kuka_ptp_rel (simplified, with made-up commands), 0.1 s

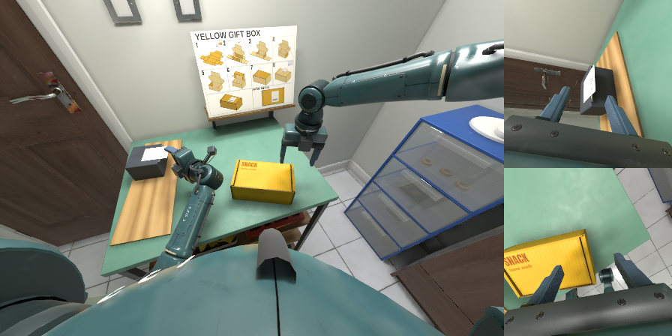R joints 112 19 -126 85 116 -64 55, 509 -98 899, 0 1 -100, -1 -100 -1, 85. L joints 9 -1 -12 101 -70 -75 -25, 512 329 869, 54 82 -20, -11 -16 -98, 60. Torso joints 352. Base. Head 6 47. Camera 109 8 1280, 68 7 -73, 10 -100 0

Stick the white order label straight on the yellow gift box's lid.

L: PTP_REL {A1 0.10, A2 0.47, A3 0.04, A4 -2.07, A5 -1.10, A6 0.52, A7 2.73}
